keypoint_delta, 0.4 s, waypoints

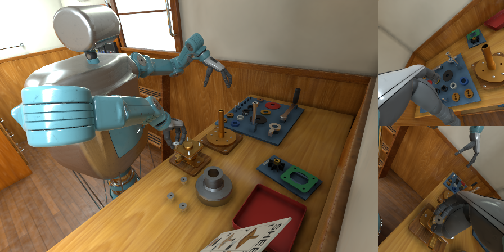R -93 454 600, -1 100 -1, 64 1 77, 20, tips 15 28 124, 25 62 126, 6 64 126. L 105 356 918, 0 100 0, -95 0 31, 96, tips 15 12 123, 21 -106 124, 4 -106 125. Base. Camera 1397, -5 54 84, 100 9 0

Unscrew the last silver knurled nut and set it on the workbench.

R502495500473500526527500472t500496500i499508499m500508499 L500499500 B500500500
